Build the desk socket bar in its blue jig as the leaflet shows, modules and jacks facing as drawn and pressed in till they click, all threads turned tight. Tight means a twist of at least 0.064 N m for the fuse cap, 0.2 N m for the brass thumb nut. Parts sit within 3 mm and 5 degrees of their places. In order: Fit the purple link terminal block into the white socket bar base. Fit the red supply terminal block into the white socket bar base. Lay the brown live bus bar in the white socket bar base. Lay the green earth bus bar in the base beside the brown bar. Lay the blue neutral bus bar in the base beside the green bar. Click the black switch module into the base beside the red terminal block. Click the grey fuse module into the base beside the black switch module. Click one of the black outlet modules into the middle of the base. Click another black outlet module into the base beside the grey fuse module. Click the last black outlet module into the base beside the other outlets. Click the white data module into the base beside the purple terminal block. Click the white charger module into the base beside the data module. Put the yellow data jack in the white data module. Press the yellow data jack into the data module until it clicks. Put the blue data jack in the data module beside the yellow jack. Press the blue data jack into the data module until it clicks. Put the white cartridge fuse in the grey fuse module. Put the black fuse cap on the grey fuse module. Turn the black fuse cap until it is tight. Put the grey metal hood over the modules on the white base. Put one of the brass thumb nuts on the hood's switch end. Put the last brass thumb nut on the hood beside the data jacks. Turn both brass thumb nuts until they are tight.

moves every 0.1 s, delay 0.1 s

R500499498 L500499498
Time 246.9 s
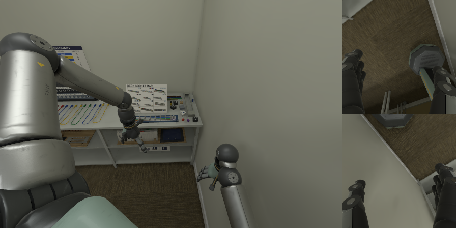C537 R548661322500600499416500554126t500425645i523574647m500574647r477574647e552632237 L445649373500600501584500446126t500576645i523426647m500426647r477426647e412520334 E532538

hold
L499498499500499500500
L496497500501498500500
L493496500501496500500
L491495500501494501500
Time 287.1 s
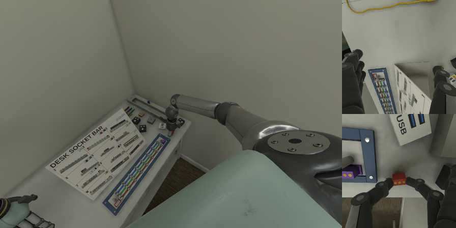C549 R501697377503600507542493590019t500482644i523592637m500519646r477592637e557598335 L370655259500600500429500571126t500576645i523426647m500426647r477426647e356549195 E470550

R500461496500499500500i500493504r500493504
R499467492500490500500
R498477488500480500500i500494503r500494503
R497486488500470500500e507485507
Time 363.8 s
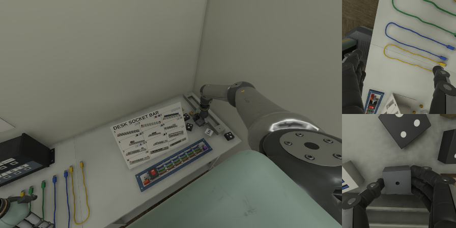C549 R553701402500600500442500581046t500466645i523529647m500529646r477529647e563582342 L369655259500600500429500571126t500576645i523426647m500426647r477426647e356548195 E470550

Rt500528491i500488497m500488497r500488497
Rt500528490i500485496m500485496r500485496
R500498498t500527491
hold
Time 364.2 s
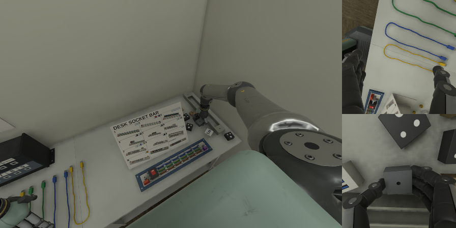C549 R553701402500600500442500581043t500469644i523529647m500529646r477529646e563581342 L369655259500600500429500571126t500576645i523426647m500426647r477426647e356548195 E470550

hold
R501499498
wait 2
R500486498
R500473495
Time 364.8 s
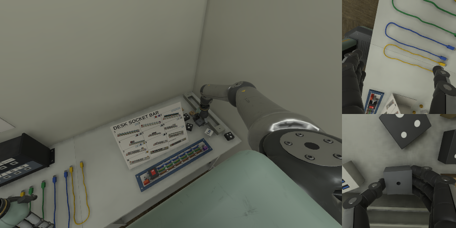C549 R553700401500600500441500581043t500469644i523529647m500529646r477529646e566580342 L369655259500600500429500571126t500576645i523426647m500426647r477426647e356548195 E470550

R497465484500501500500
R493463469
R490462456500501500500
R487465448500502500500
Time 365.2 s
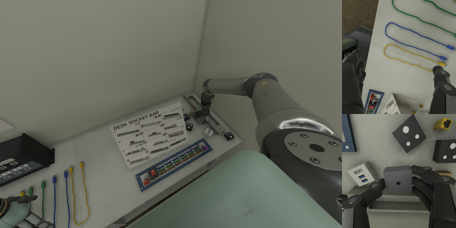C549 R550683389500600501443499582043t500469644i523529647m500529646r477529646e585567339 L369655259500600500429500571126t500576645i523426647m500426647r477426647e356548195 E470550

R480470444
R473476444499501500500
R466485445499501500500
R461493448
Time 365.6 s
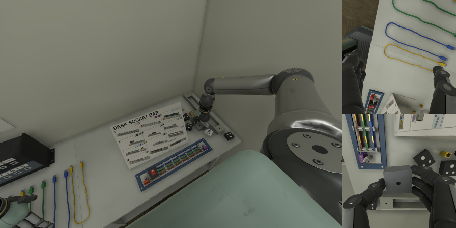C549 R539673366500600501445499583043t500469644i523529647m500529646r477529646e594563334 L369655260500600500429500571126t500576645i523426647m500426647r477426647e356548196 E470550

R456499451
R453502453e472512514
R452505453499501500500e465511517
R452505454e458511518
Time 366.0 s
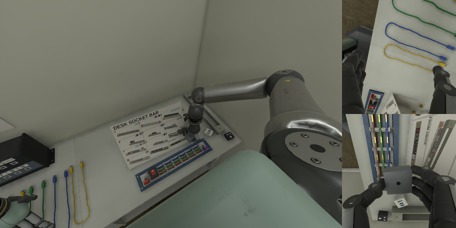C549 R519674346500600500445500584043t500469644i523529647m500529646r477529646e584568339 L369655260500600500429500571126t500576645i523426647m500426647r477426647e356548196 E470550

R452505455e453514516
R452504455e449518512
R452505454e445519509
R454506455500501501500
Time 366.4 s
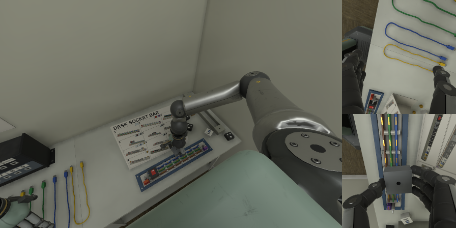C549 R498676327500600500446500584043t500469644i523529647m500529646r477529646e562575345 L370655260500600500429500571126t500576645i523426647m500426647r477426647e356548196 E470550

R460513462500504501500
R469520471500507500500
R482523484500505500500
R493520494
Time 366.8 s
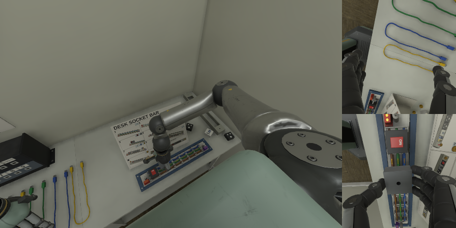C549 R484684315500600500452500587043t500469644i523529647m500529646r477529646e545585344 L370655260500600500429500571126t500576645i523426647m500426647r477426647e357548196 E470550

R500512498
hold
hold
hold
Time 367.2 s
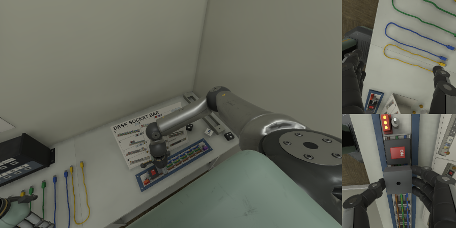C549 R483687314500600500452500587043t500469644i523529647m500529646r477529646e544587342 L370655260500600500429500571126t500576645i523426647m500426647r477426647e356548196 E470550

R501499500
hold
R502500501
R502500502
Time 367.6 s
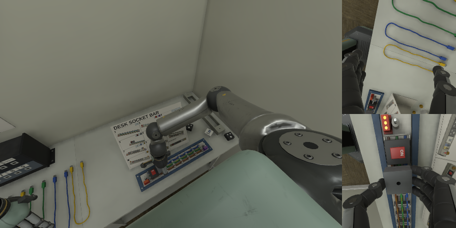C549 R483687314500600500451500587043t500469644i523529647m500529646r477529646e545587343 L370655260500600500429500571126t500576645i523426647m500426647r477426647e357548196 E470550

R502500501500501500500
R501499500
hold
hold
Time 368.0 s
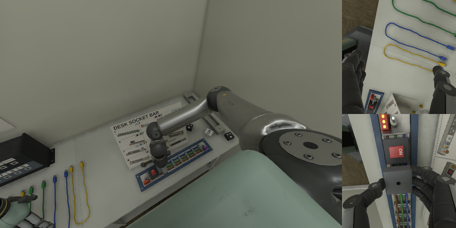C549 R483687315500600500452500588043t500469644i523529647m500529646r477529646e545587343 L370655260500600500429500571126t500576645i523426647m500426647r477426647e356548196 E470550

R502502499501500502500
R502506499502500503500
R503511500502500502500e502503499
R502513501
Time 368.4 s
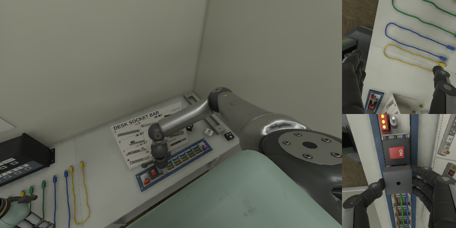C549 R483691315497600503452497588043t500469644i523529647m500529646r477529646e546587342 L370655260500600500429500571126t500576645i523426647m500426647r477426647e356548196 E470550

R500511500
R500509499
R501508499
R502506499
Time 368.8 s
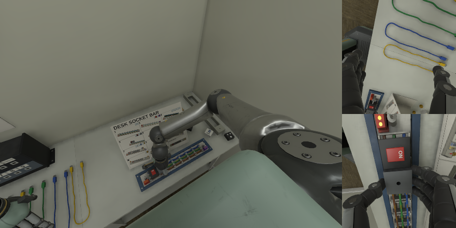C549 R483695315498600503452497588043t500469644i523529646m500529646r477529646e546590341 L370655260500600500429500571126t500576645i523426647m500426647r477426647e357548196 E470550

hold
hold
hold
hold
hold
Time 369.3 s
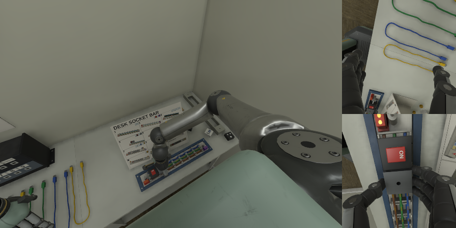C549 R483696315497600503452496588043t500469644i523529646m500529646r477529646e546590341 L370655260500600500429500571126t500576645i523426647m500426647r477426647e356548196 E470550

hold
R500499499
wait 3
R501503499
R501506499
R501507499
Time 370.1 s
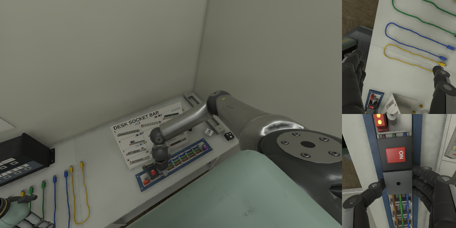C549 R483696315497600503452496588043t500469644i523529646m500529646r477529646e545590341 L370655260500600500429500571126t500576645i523426647m500426647r477426647e356548196 E470550

R501510499
hold
hold
R502502499t500520494i500489498m500489498r500489498
